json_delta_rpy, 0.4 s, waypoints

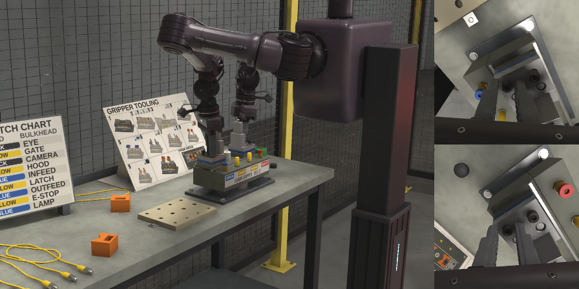R 467 -123 140, 4 8 -100, -86 51 0, 21. L 431 91 139, -5 -8 -100, 83 -56 0, 20. Base. Camera -726 1569 657, 59 -77 -25, -79 -61 1

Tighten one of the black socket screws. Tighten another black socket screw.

{"right": {"position": {"x": 0.2, "y": -0.3, "z": 0.2}, "rotation": {"roll": 0.1, "pitch": 0.0, "yaw": 18.6}}, "left": {"position": {"x": -0.8, "y": -0.3, "z": 0.3}, "rotation": {"roll": 0.2, "pitch": -0.4, "yaw": 18.6}}}
